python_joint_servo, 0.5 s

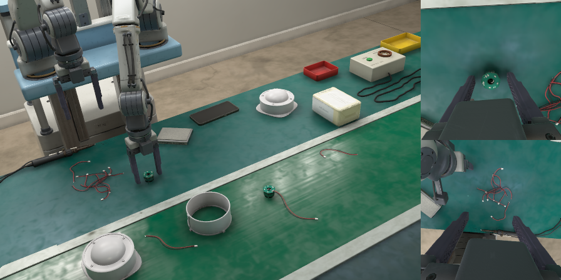R joints -7 10 124 0 46 7, 606 -144 237, 0 0 -100, 0 -100 0, 80. L joints -27 56 93 0 31 30, 698 -31 19, -1 0 -100, 5 -100 0, 58. Torso joints 689. Camera 1731 -317 833, -75 36 -56, 48 87 -8
right.servo_j([-0.124, 0.180, 2.157, 0.000, 0.804, 0.125])
right.gripper.move(0.080)
left.servo_j([-0.476, 0.977, 1.626, -0.001, 0.545, 0.526])
left.gripper.move(0.058)
torso.move(0.689)

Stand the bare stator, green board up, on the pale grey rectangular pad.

left.servo_j([-0.475, 0.981, 1.625, 0.000, 0.540, 0.525])
left.gripper.move(0.026)
